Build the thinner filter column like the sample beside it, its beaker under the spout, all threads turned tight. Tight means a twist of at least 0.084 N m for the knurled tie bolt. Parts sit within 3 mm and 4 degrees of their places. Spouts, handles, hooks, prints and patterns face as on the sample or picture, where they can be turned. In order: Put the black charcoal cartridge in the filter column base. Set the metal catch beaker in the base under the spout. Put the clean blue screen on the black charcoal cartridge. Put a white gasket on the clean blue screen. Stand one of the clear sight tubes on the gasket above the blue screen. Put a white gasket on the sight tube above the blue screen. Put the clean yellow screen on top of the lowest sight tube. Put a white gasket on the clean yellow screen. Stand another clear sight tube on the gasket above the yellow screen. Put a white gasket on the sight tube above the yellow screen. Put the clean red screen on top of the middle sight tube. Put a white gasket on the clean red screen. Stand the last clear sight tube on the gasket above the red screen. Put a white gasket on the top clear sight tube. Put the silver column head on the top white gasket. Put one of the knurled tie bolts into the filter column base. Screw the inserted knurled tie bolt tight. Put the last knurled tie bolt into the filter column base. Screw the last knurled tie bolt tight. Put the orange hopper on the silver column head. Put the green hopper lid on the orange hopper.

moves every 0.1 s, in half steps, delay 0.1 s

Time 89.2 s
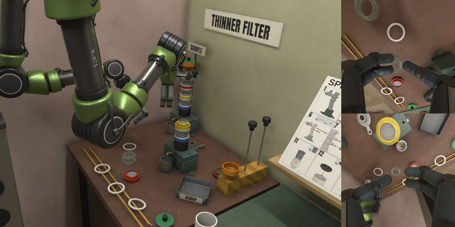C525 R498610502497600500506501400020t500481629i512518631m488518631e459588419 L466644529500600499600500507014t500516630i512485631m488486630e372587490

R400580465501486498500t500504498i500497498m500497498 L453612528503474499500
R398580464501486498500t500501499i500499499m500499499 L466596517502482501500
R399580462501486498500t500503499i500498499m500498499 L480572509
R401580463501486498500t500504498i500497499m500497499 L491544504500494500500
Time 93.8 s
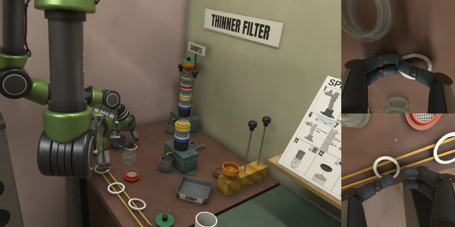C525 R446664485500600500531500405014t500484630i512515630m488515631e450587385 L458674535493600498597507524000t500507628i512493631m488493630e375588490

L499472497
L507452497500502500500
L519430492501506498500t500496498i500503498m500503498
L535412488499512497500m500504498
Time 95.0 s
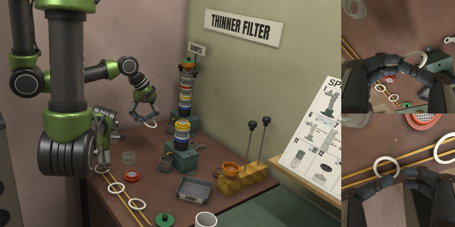C525 R446664485500600500531500405014t500484630i512515630m488515631e450587385 L481636527496600500600504500000t500507629i512494630m488494630e383589496

L590416459498526496500
L593426454499528495500
L596442446498526496500
L594460440499526497500
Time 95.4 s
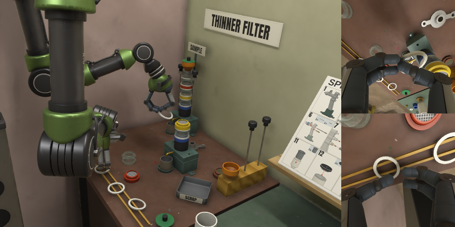C525 R446664485500600500531500405014t500484630i512515630m488515631e450587385 L496623520498600500599502485000t500507629i512494630m488494630e397589501

L582480445499522497500
L562500456499518497500
L538510472
hold
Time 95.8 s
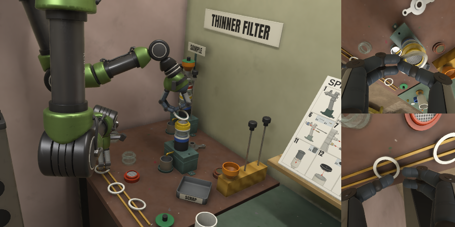C525 R446664485500600500531500405014t500484630i512515630m488515631e451587384 L509620511499600500596501473000t500507629i512494630m488494630e410587502

L505504496499502497500
hold
L498500499
hold
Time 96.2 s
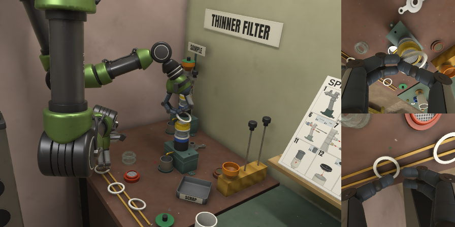C525 R446664485500600500532500405014t500484630i512515630m488515631e451587384 L511621510500600500596500471000t500507629i512494630m488494630e412587502

L498500499498500499500
L499504502488498497500
L499508506476496493500
L499512509468494490500
L498512508467496489500
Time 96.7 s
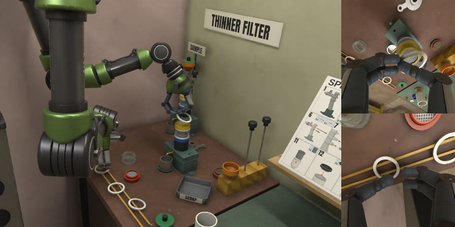C525 R446664485500600500531500405014t500484630i512515630m488515631e451587384 L511621510501600494596497472000t500507629i512494630m488494630e411587503

L497516505471496490500
L498518503479498492500
L497520501489498496500
L496518500
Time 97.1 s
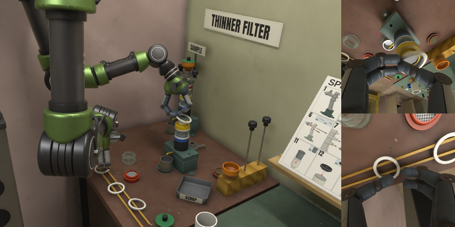C525 R446664485500600500531500405014t500484630i512515630m488515631e451587384 L511624511507597477596487476000t500507629i512494630m488494630e409587504

hold
Lt500494496i500503499
hold
L498500499
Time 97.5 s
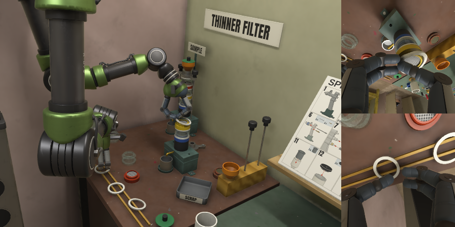C525 R446664485500600500531500405014t500484630i512515630m488515631e451587384 L511626511508597475596486477000t500507629i512494631m488494630e408587504

hold
hold
Lt500497498i500502499m500502499
Lt500501500i500501500m500501500
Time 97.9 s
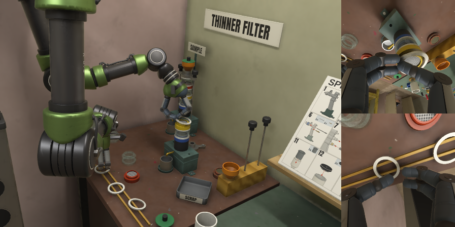C525 R446664485500600500531500405014t500484630i512515630m488515631e451587384 L511627511508597475596486477000t500507629i512494631m488494630e408587504

Lt500502500i500498500m500498500
Lt500503500i500497500m500497500
Lt500506500i500492500m500493500
Lt500507500i500492500m500492500
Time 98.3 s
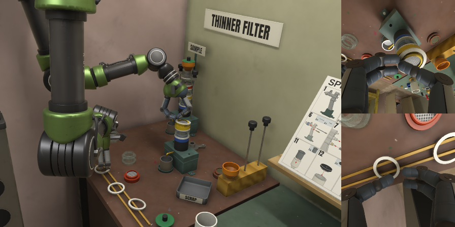C525 R446664485500600500531500405014t500484630i512515630m488515631e451587384 L511627511508597475596486477000t500509629i512493631m488493630e408587504

hold
hold
hold
hold
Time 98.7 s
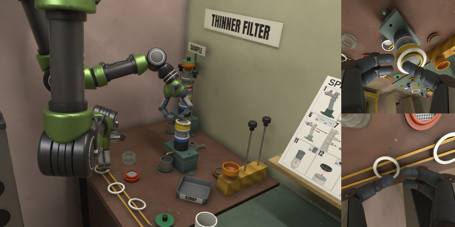C525 R446664485500600500531500405014t500484630i512515630m488515631e451587384 L511627511508597475596486477014t500516629i512485631m488485630e408587504

L498492499
L498482499
L498472499
L498468499
L498474499
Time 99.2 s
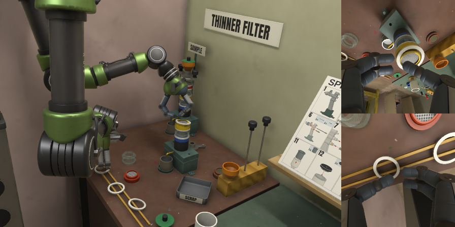C525 R446664485500600500531500405014t500484630i512515630m488515631e451587384 L511624511508597475596486477014t500516629i512485631m488485631e408587504

hold
L498492499
hold
hold
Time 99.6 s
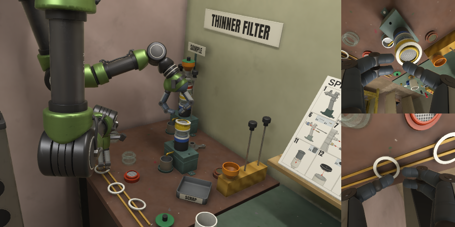C525 R446664485500600500531500405014t500484630i512515630m488515631e451587384 L511621511508597475596486477014t500516629i512485631m488485631e409587504

hold
L502504492508500498500
L507512485515498498500
L509518477522498495500
L511522474525496494500
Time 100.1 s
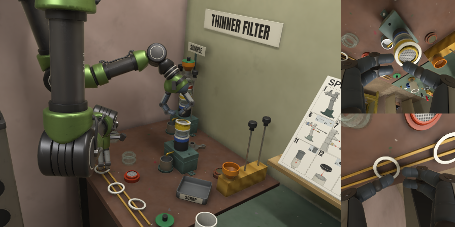C525 R446664485500600500531500405014t500484630i512515630m488515631e451587384 L512622510509598480596486476014t500516629i512485631m488485631e408587504

L506524478526496492500
L505524484523496493500
L500516488
L497510489508498498500
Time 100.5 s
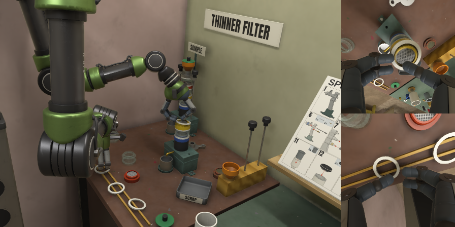C525 R446664485500600500532500405014t500484630i512515630m488515631e451587384 L513627507513599494596486477014t500516629i512485631m488485631e405588501

L494502487
L495500485
hold
L497496493
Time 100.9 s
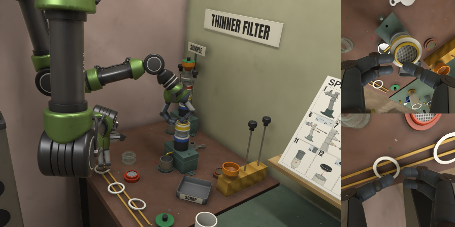C525 R446664485500600500531500405014t500484630i512515630m488515631e450587384 L513627505513599496596486477014t500516629i512485631m488485631e404588501

L498486499
L498476499
L498470499
L498470499
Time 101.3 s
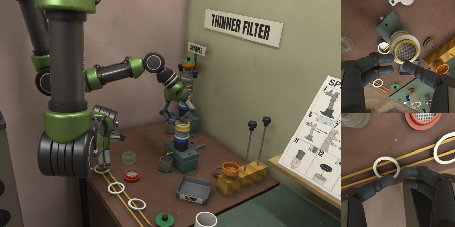C525 R446664485500600500531500405014t500484630i512515630m488515631e450587384 L513625504513599497596486477014t500516629i512485631m488485631e404588501

L498478499
hold
hold
hold
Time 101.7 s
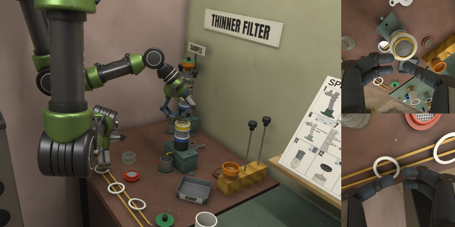C525 R446664485500600500531500405014t500484630i512515630m488515631e450587384 L513622504513599496596486477014t500516629i512485631m488485631e405588501

hold
R502484497 L488492500500506500500t500509500i500491499m500491500
R507468488500498500500 L478490501500510500500t500517500i500483499m500483500
R520454470500494500500 L460498501501520503500t500520509i500481508m500481508
R533446450500488500500 L441514502502530504500
